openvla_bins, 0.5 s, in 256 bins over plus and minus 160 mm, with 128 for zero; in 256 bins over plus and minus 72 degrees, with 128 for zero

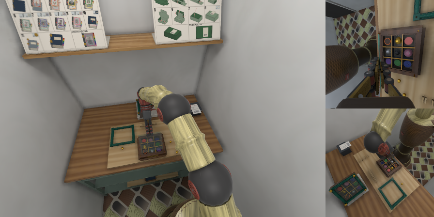R -90 170 898, 10 94 31, -16 -30 94, 1. Base. Camera 988, 0 -67 -74

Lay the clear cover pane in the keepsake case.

128 136 135 128 128 128 0 128 128 128
